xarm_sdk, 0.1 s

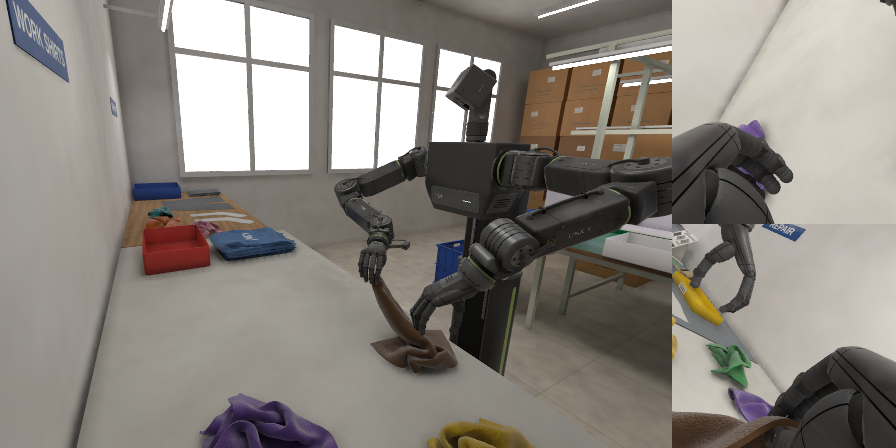R 497 97 167, 38 39 -84, 60 59 54, 0, tips 14 37 101, 17 50 105, 4 49 104, -11 45 102, -23 47 92. L 536 347 181, 0 0 -100, -77 64 0, 45, tips 12 -11 104, 18 -68 105, 4 -68 105, -11 -68 102, -23 -70 92. Base. Camera 981 732 514, -48 -84 -24, -87 49 3
right.set_servo_cartesian([497.2, 97.2, 167.2, 147.0, -0.3, 134.9])
right.set_gripper_position(0)
right.move_thumb(14.3, 37.4, 101.3)
right.move_index(17.5, 50.2, 104.9)
right.move_middle(3.9, 49.1, 104.1)
right.move_ring(-10.7, 45.2, 102.0)
right.move_little(-23.1, 47.2, 91.8)
left.set_servo_cartesian([535.6, 347.1, 180.8, -179.9, -0.1, -129.5])
left.set_gripper_position(471)
left.move_thumb(12.3, -10.8, 104.4)
left.move_index(18.1, -68.1, 104.9)
left.move_middle(3.6, -68.1, 105.0)
left.move_ring(-10.6, -68.4, 101.8)
left.move_little(-23.2, -70.3, 91.8)
base.move(0.0, 0.0, 0.0)

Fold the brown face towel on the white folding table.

right.set_servo_cartesian([522.7, 72.7, 204.6, 148.3, -0.1, 130.4])
right.set_gripper_position(3)
right.move_thumb(14.7, 48.4, 96.2)
right.move_index(17.0, 39.4, 100.9)
right.move_middle(3.2, 46.1, 102.3)
right.move_ring(-10.7, 45.6, 102.0)
right.move_little(-22.6, 47.7, 91.8)
left.set_servo_cartesian([535.5, 347.2, 180.7, -179.9, -0.1, -129.5])
left.set_gripper_position(473)
left.move_thumb(12.4, -10.6, 104.4)
left.move_index(18.1, -67.4, 104.9)
left.move_middle(3.7, -68.3, 105.0)
left.move_ring(-10.5, -69.0, 101.9)
left.move_little(-22.9, -70.7, 91.8)
base.move(0.0, 0.1, 0.0)
